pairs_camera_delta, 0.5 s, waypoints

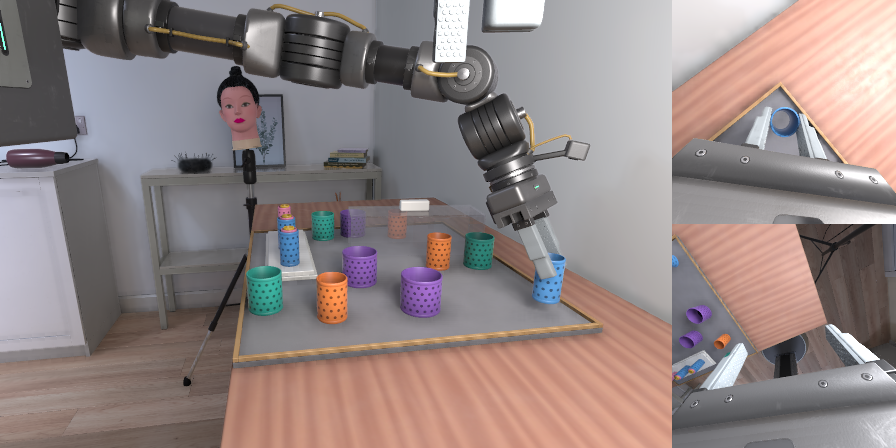R 71 -103 216, 1 96 27, -6 27 -96, 110. L 296 56 571, 36 93 -8, -68 21 -70, 34. Camera 1094, -1 -96 -27

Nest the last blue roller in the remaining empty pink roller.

R: position x=+0 y=+0 z=+0 | L: position x=-140 y=-73 z=+100 rotation rx=+0.0 ry=+12.9 rz=+3.9 grip=-3
